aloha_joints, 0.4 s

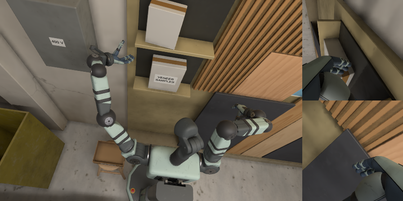R joints 162 -10 -73 107 -72 -30 -8, 395 -385 1244, 0 1 -100, 100 4 0, 81, tips 13 -10 103, 18 89 104, 3 90 105, -11 90 102. L joints 162 38 50 39 63 -71 97, 517 342 1532, 78 -55 29, -11 35 93, 81, tips 13 15 101, 18 -94 102, 3 -94 103, -10 -95 100. Torso joints 757. Camera -154 218 2170, 51 -5 -86, 10 -99 12
[2.832, 0.668, 0.874, 0.684, 1.092, -1.232, 1.692, 1.00, 0.013, 0.015, 0.101, 0.018, -0.094, 0.102, 0.003, -0.094, 0.103, -0.010, -0.095, 0.100, 2.836, -0.176, -1.273, 1.872, -1.248, -0.529, -0.134, 1.00, 0.013, -0.010, 0.103, 0.018, 0.089, 0.104, 0.003, 0.090, 0.105, -0.011, 0.090, 0.102, 0.757]

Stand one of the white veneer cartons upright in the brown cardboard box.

[2.855, 0.726, 0.914, 0.756, 0.989, -1.150, 1.495, 1.00, 0.013, 0.014, 0.101, 0.018, -0.093, 0.102, 0.003, -0.094, 0.103, -0.011, -0.094, 0.100, 2.835, -0.176, -1.273, 1.871, -1.248, -0.529, -0.134, 1.00, 0.013, -0.010, 0.103, 0.018, 0.089, 0.104, 0.003, 0.090, 0.105, -0.011, 0.090, 0.102, 0.757]
